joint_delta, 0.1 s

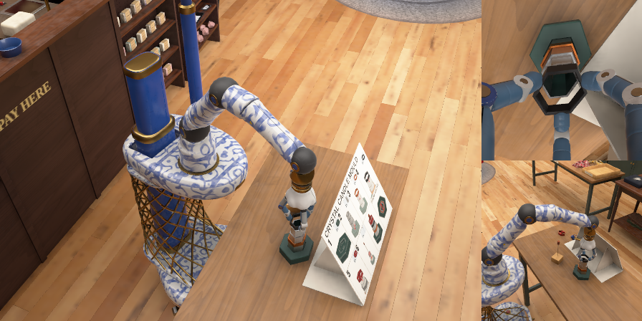R joints 18 32 9 77 -5 71 -24, 575 -111 153, 0 1 -100, 96 26 0, 44, tips 0 -30 146, 26 15 147, -26 15 146. Torso joints 512. Base. Camera 1087 -1041 1387, -45 57 -68, 80 60 -3

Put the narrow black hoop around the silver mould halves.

R500501500501500498500485t500525489i470482483m529482482 B500500500
